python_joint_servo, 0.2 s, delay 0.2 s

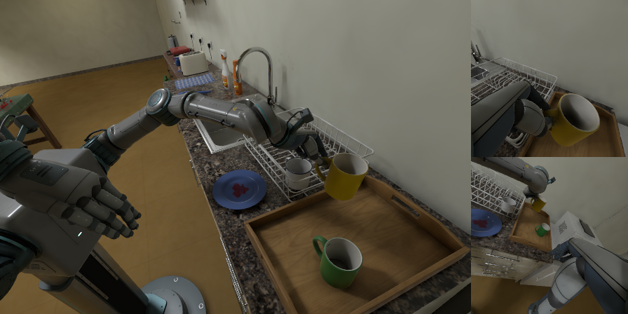R joints 156 59 83 123 74 117 -157, 354 -133 314, 0 0 -100, 100 4 0, 93, tips 15 -10 122, 21 103 119, 4 105 123, -13 105 119, -28 101 98. L joints 119 14 64 55 -77 -81 152, 779 115 219, 59 -32 -74, -35 -93 12, 0, tips 12 -45 120, 17 -53 120, 7 -33 71, -8 -28 64, -17 -31 56. Torso joints 764. Camera 633 -332 593, -15 78 -61, 99 11 -11
right.servo_j([2.720, 1.032, 1.444, 2.146, 1.283, 2.046, -2.737])
right.gripper.move(0.093)
right.move_thumb(0.015, -0.010, 0.122)
right.move_index(0.021, 0.103, 0.119)
right.move_middle(0.004, 0.105, 0.123)
right.move_ring(-0.013, 0.105, 0.119)
right.move_little(-0.028, 0.101, 0.098)
left.servo_j([2.073, 0.252, 1.120, 0.963, -1.352, -1.421, 2.655])
left.gripper.move(0.000)
left.move_thumb(0.012, -0.045, 0.120)
left.move_index(0.017, -0.053, 0.120)
left.move_middle(0.007, -0.033, 0.071)
left.move_ring(-0.008, -0.028, 0.064)
left.move_little(-0.017, -0.031, 0.056)
torso.move(0.764)

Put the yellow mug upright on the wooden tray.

right.servo_j([2.720, 1.032, 1.445, 2.148, 1.284, 2.046, -2.735])
left.servo_j([1.942, 0.040, 1.080, 0.742, -1.371, -1.406, 2.811])
left.move_thumb(0.025, -0.075, 0.102)
left.move_index(0.023, -0.025, 0.106)
left.move_middle(0.007, -0.033, 0.070)
left.move_ring(-0.008, -0.029, 0.063)
left.move_little(-0.016, -0.031, 0.057)
